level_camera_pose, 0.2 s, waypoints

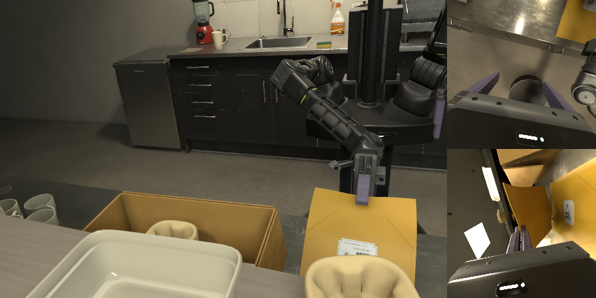R 243 465 634, -38 1 -93, 0 100 1, 2. L 535 403 782, 0 100 0, -93 0 38, 110. Camera 1433, -5 43 90, 99 11 0
R561616408462501407500600501002 L634601446500600500407500538110

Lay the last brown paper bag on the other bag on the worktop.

R563624413463517409506599516000
